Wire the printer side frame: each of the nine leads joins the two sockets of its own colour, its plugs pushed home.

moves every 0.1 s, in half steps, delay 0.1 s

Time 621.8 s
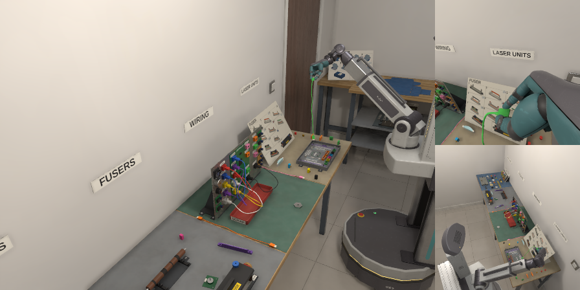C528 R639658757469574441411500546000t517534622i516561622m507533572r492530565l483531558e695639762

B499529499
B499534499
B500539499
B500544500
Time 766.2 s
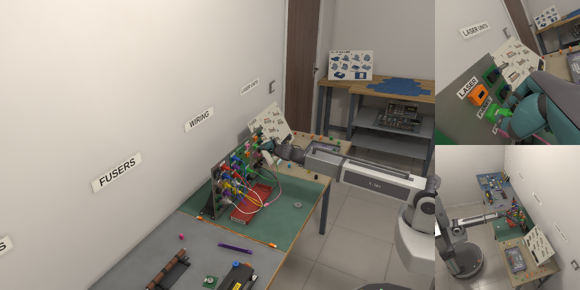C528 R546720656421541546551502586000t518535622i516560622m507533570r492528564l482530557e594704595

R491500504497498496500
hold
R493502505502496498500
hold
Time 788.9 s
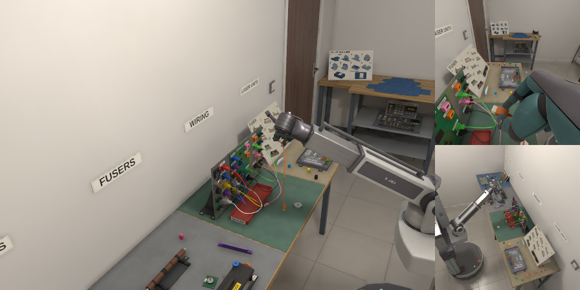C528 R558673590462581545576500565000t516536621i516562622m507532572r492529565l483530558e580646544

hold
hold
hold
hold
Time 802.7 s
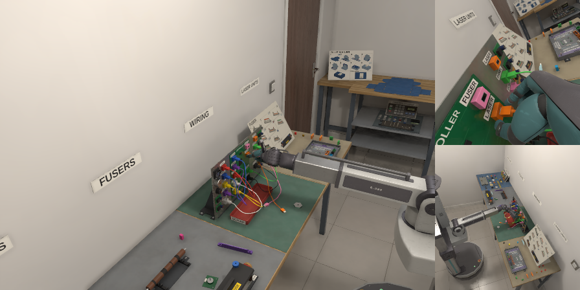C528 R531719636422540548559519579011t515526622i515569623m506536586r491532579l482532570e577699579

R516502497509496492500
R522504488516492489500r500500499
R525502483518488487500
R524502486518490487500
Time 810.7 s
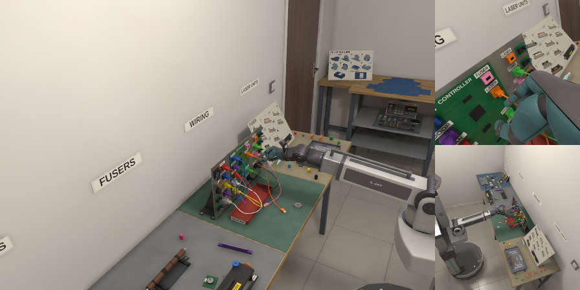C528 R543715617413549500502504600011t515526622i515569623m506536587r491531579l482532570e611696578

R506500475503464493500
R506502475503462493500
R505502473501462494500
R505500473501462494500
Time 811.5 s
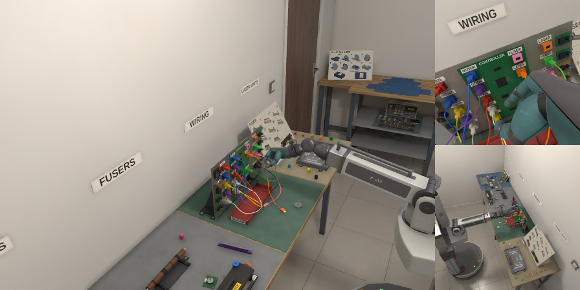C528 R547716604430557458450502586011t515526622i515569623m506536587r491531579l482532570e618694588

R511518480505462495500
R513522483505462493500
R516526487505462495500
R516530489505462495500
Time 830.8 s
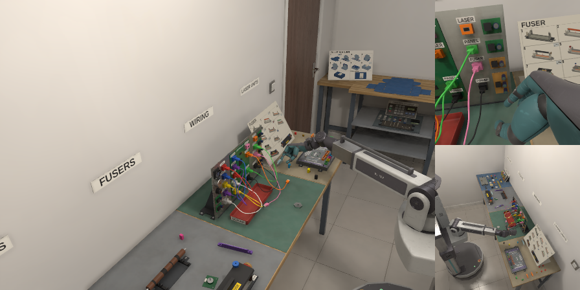C528 R582743655442572461438493578011t515526622i515569623m507536587r492531578l481533571e642712635

R524538508500464488500
R526536508500464490500
R522532508500468490500
R518526507501476492500
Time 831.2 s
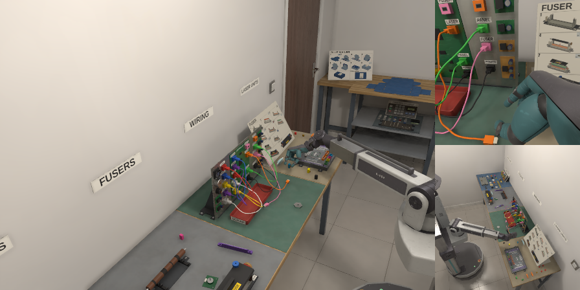C528 R588751656460575448419497559011t515526622i515569623m507536587r492531578l481533571e643716647

R511518502501486494500
R504508499500494498500
hold
hold
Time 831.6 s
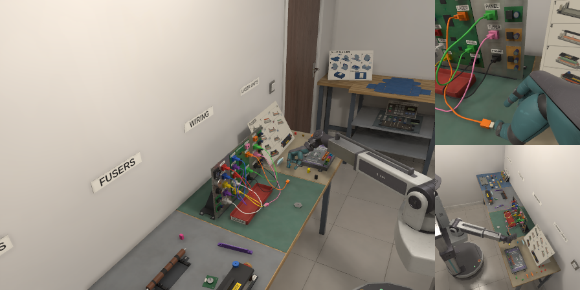C528 R590754657467576445414500551011t515526622i515569623m507536587r492531578l481533571e643717650

hold
hold
R494500499
hold
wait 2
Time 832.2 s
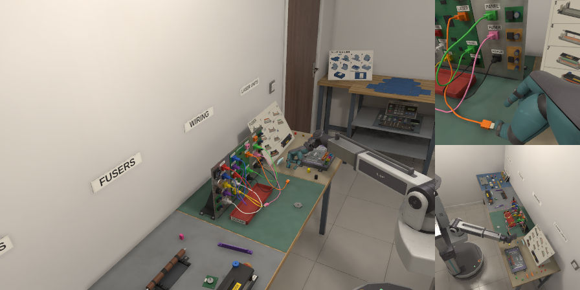C528 R590754657467576445414500551011t515526622i515569623m507536587r492531578l481533571e643717650

R492510487509500494500
R485520474516500489500
R477528463524500486500
R474534458529500483500
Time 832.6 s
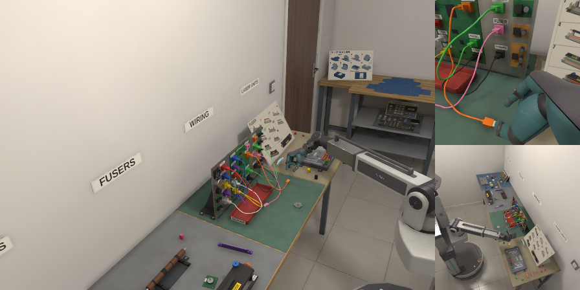C528 R587758652472584453414500551011t515526622i515569623m507536587r492531578l481533571e639717642

R476538460528500485500
R480540467522500488500
R487540482513500492500
R495536493
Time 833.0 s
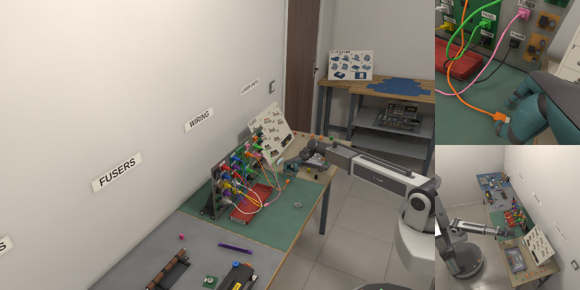C528 R584767646481593467414500551011t515526622i515569623m507536587r492531578l481533571e633720630

R498526500
R500516500
hold
R498508500t499500500
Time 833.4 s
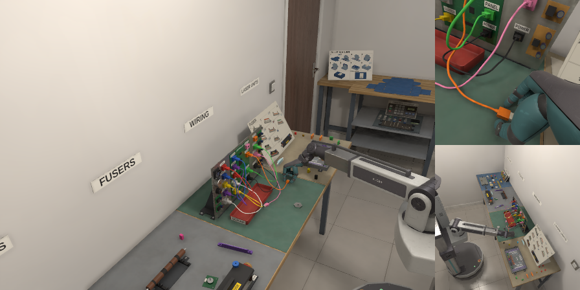C528 R584770646481593468414500551010t516527622i515569623m507536587r492531578l481533571e633723630

hold
hold
R498508498500504500500t498500501
R500510498500508502500i500497500
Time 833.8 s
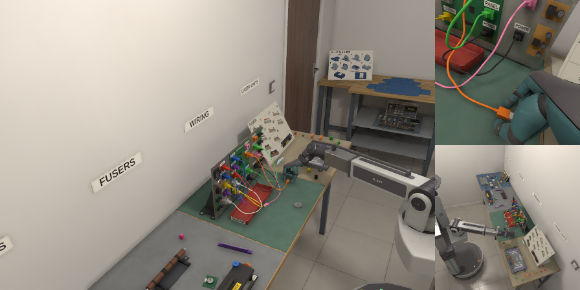C528 R584770646481593468414501551011t516527621i515569623m507536587r492531578l481533571e632723630

Rt499503500i501493499
Rt499503500
hold
Ri500501500
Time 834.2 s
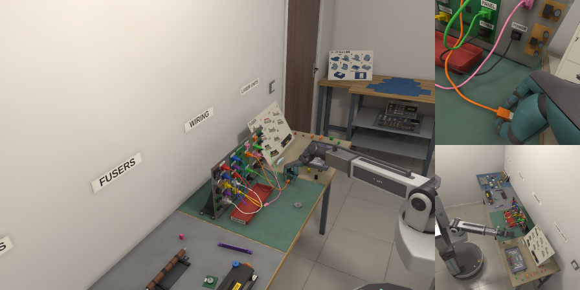C528 R584770646480593468416500554006t516528621i516562622m507536587r492531578l481533571e633723629

hold
Rt499503500
hold
Rt499504500i500501500
Ri499506501
hold
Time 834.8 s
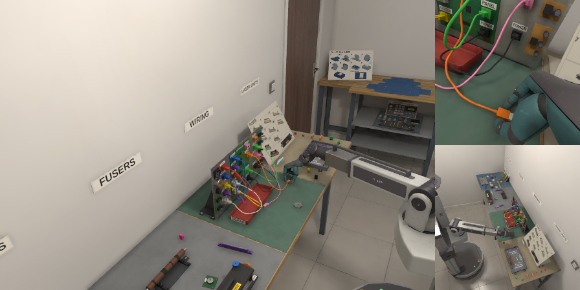C528 R584770646480593468416500554007t516528622i516566623m507536587r492531578l481533571e633723629

hold
Rt499504500
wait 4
Rt499503499i500493499r500500499l501500500
Rt499509497i501488498m500499497r500499497l501499498
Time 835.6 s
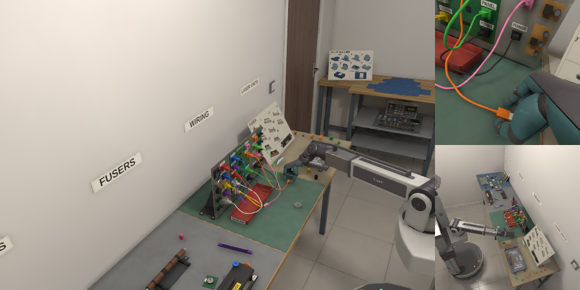C528 R584770646480593468416500554009t516528622i515569623m507536587r492531578l482533571e633723629

Rt500514496i502483497m500498496r500499496l502499496
Rt500517495i502486497m500498496r500499496
Rm500498496r500499496l502499496
Rt500519495i502488496m500498496r500499496l501499496
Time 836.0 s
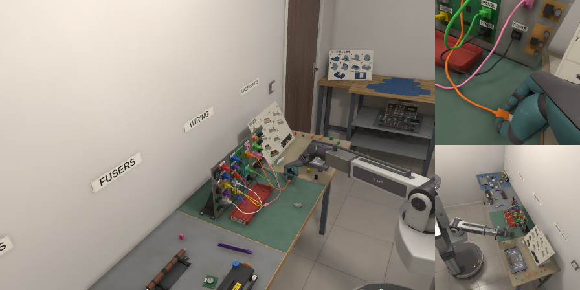C528 R584770646480593468416500554000t517530621i517557621m507534582r492530574l483531566e633723629

Rt500520494i502488496m500499496r500499496l501499496
R496506499500502500500m500499496r500499496l501500496
R497494496500506500500t500520494m500499496r500499496l501500496
R499480492500510502500t501520494i502487496m500499496r500499496
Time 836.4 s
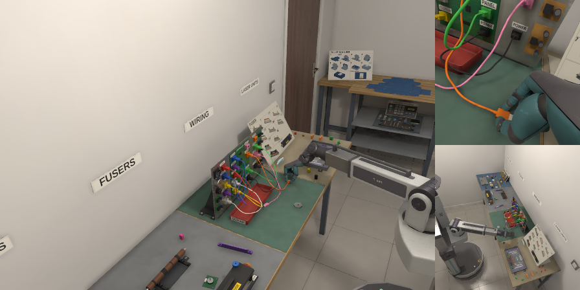C528 R584770645480593468417501556000t515533621i516559622m507532577r492529570l483530561e633722628

R502466487502518502500t501515496i502487496m500499496r500499496l500500497
R503464481502526500500t501508498i501490498m500499496r500499496
R500476478500532500500t501506498i501492498m500500497r500500497
R496488478500536500500t501509497i501490498
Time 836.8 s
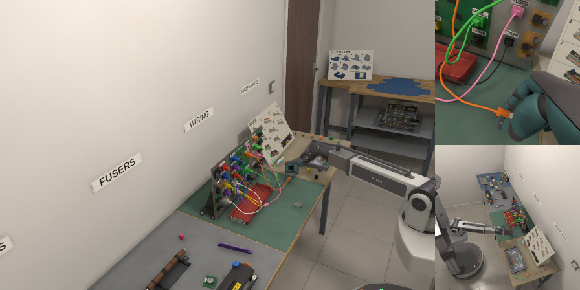C528 R584764642475593472426500567000t515533622i516560622m507531573r492528566l483530558e634718622

R496494478500536500500t502512496i502490497m500501498r500501498
R496494476500536500500t502514495i502489497
R496494476500536500500t502516494i502487496r499501498l501501500
R496494478500536500500t502517493i502485495r499500498
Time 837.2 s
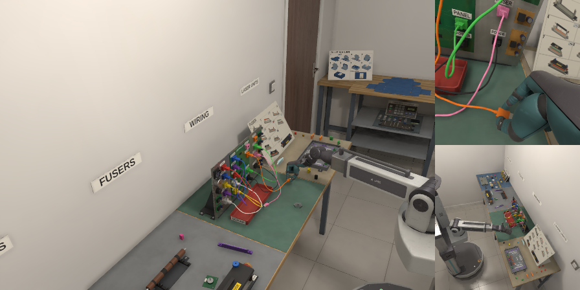C528 R584762637468593481450500587000t516533622i516559622m507532570r492529565l483531557e633716605

R496496478500536500500i502484495
R496496476500536500500t503517493m500500499r500500498
R496496476500536500500
R494494477500536500500
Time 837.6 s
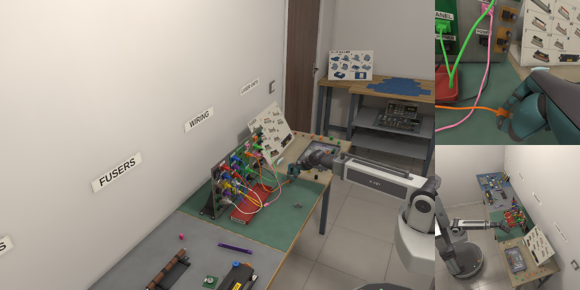C528 R583761633464593489472500596000t516534622i516560622m507532570r492529564l483531557e630715597

R493496475500536500500
R493496473500536500500
R494498469500536500500
R494500465500536500500
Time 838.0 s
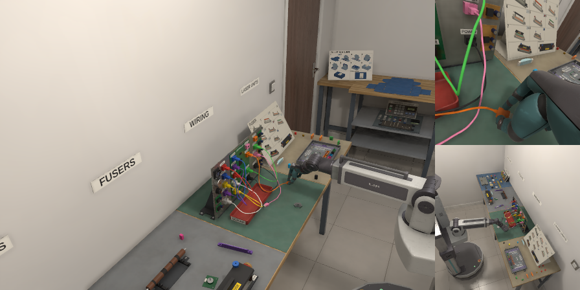C528 R582759628462593500498500600000t516534622i516559622m507532570r492529564l483531557e625714586

R493500463498536500500
R493500463498536500500
R493500463500536498500
R493502463500536498500
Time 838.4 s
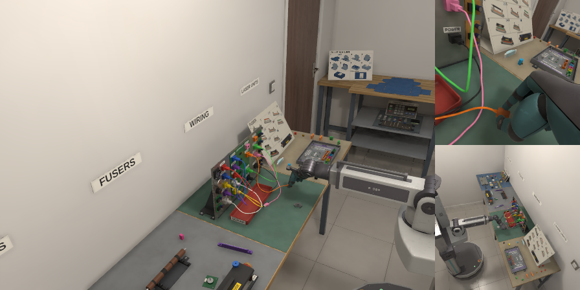C528 R581759619464593511529500596000t516534622i516559622m507532570r492529564l483531557e616714573

R493502463500536500500
R493500461500536500500
R491500461498536500500
R491502463498536500500
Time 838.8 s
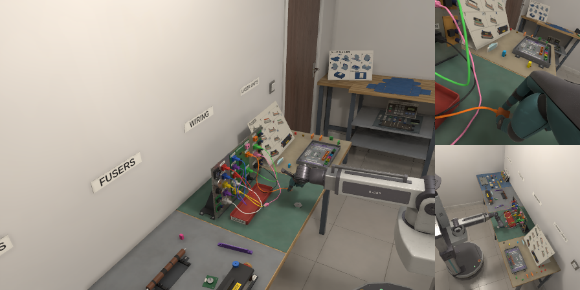C528 R580759610468592521554500584000t516534622i516559622m507532570r492529564l483531557e607714565

R489504461498536498500
R484504458498536498500
R479506453498536498500
R475508450498536500500
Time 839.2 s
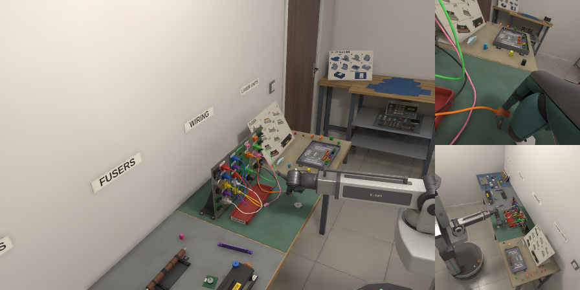C528 R577760601475593528574500567000t516534622i516559622m507532570r492529564l483531557e595714558

R468512447498534500500
R464514448498534498500
R462514446498532498500
R462514446498532500500
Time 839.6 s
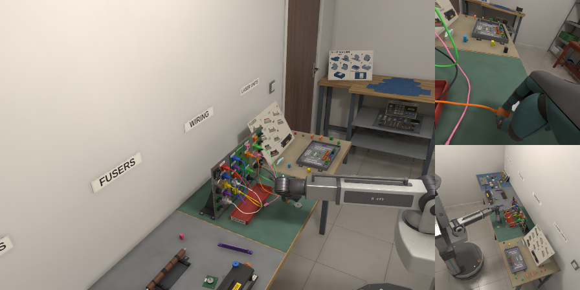C528 R571762591482592534588500548000t516534622i516559622m507532570r492529564l483531557e584716553

R467518453498528500500
R473526464496522501500
R484532480496512501500
R495532493
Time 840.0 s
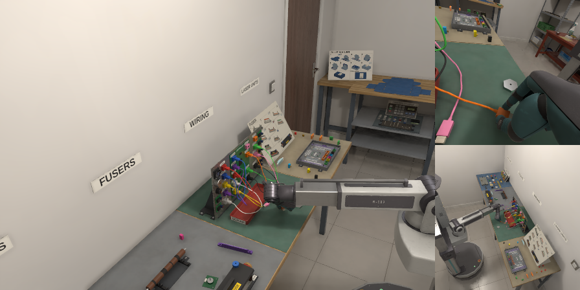C528 R565767581488592536595500530000t516534622i516559622m507532570r492529564l483531557e570720548

R498526500t501512496i502489497
R498516502t501508498i501494499
Ri501493498m500500501l500500501
Rt500508497i501491498m500500502r499500499l500500502
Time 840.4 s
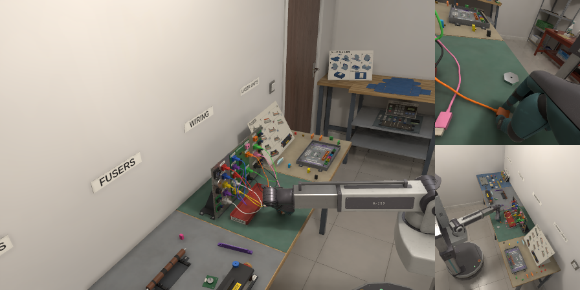C528 R565770581488593536595500530000t517534622i516561622m507532570r492529564l483531557e570723547

Rt500510496i502489497m500500501l500500501
Rt500511496i502487497r500500499
Rt500509497i501490497
Rt500503499i500497499
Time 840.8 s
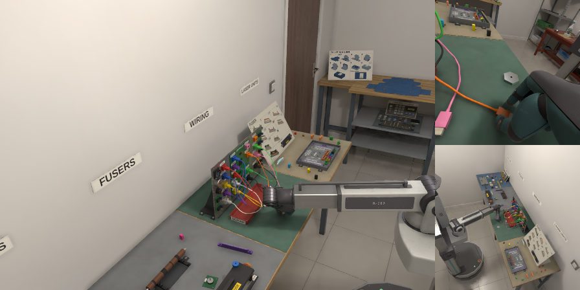C528 R565770581488593536595501530000t517534622i516560622m507532571r492529564l482531557e570723547

Rt500499500i500501500r499500500
Ri500502500r499500500
Rt500499500
Rt500498500i500501500
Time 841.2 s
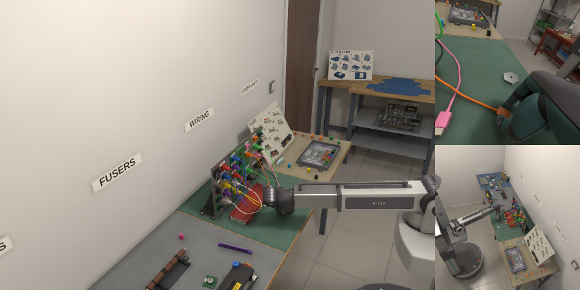C528 R565770581488593536595500530000t517534621i516562622m507532571r492529565l482531557e570723547

Rt500496500i499503500
Rt499492501i499507501m500501503r500500503l500500504
Rt498490501m500499507r500501507
Rt497490501m500502510r500501505l500500508
Rt497491501m500501505l500500504
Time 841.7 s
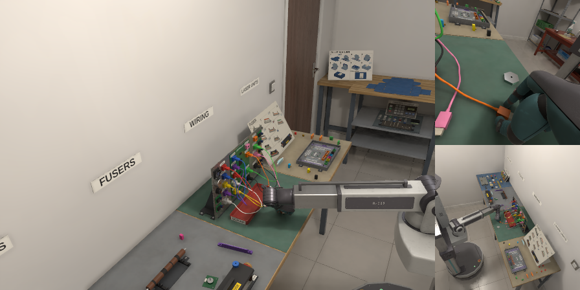C528 R565770581488593536595500530004t517530621i515567623m507533574r492529568l482531560e570723548

Rt497492501i500502500m500501503r500501503l500500506
R498500502t497493502i500501500m500501503r500501503l501501505
R498486502t497493502i500499500r500501503
R498470502t497495502i500499500m500501503r500501503
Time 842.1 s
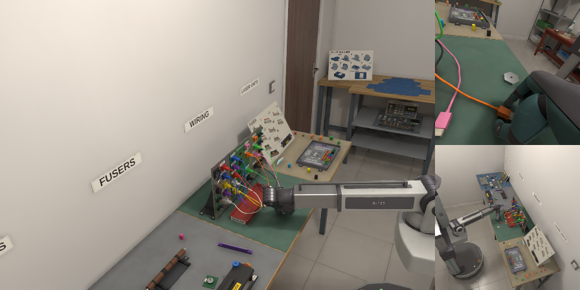C528 R565770581488593536595500530013t515524622i515570623m507534581r492531574l482531567e570722548

R499458504500492498500t500502500m500501503r500501503l500501502
R497454507499480496500t501505499m499502504l500501502
R494464509497472496500t501505499l500501502
R492478512497466494500
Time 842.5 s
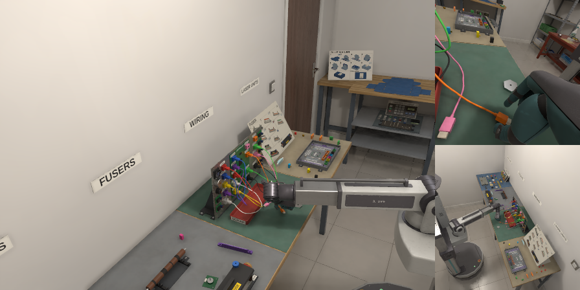C528 R564761582486593534592499540013t514524622i515569623m506536585r492532578l482532569e572715547

R492484512497464494500t501502500
R494484511497464496500l500500501
R494486511497464496500
R492486512497462494500
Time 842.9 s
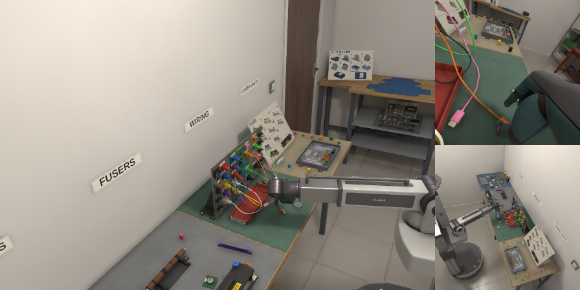C528 R563757584482595527578497563011t515526622i515569623m506536586r492532578l482532570e578712546

R492486512497462494500
R492486512497464496500
R492486512497464496500
R492486512497464496500
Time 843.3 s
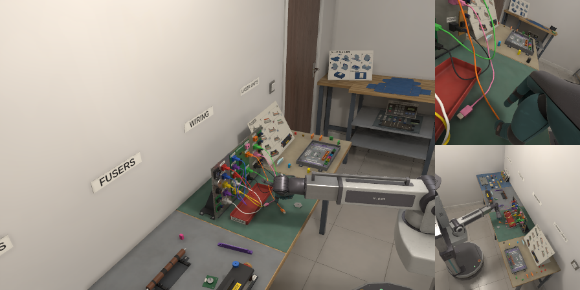C528 R561754585479596519557496582011t515526622i515569623m506536586r492532578l482532570e584709547

R494486511497464496500
R494486511497464496500
R492486512495464495500
R490486512495464495500
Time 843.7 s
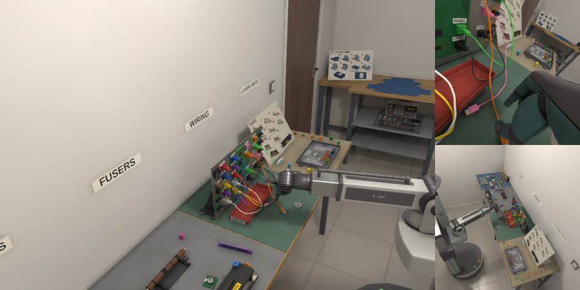C528 R560752587478597512536497593011t515526622i515569623m506536586r492532578l482532570e588706549

R492486512497464496500
R494486511498462498500
R496488511496462499500
R498492513494464501500
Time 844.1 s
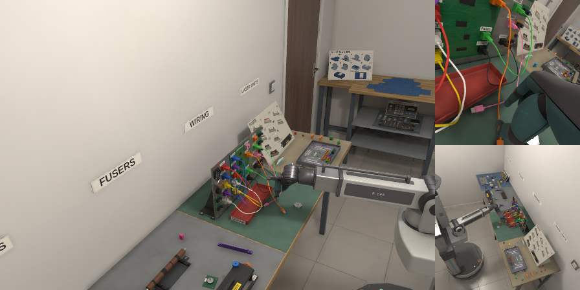C528 R558748589479598502505499600011t515526622i515569623m506536586r492532578l482532570e595702555

R502496510492464503500
R506500509493466505500
R508502509491466508500
R508504509491466508500
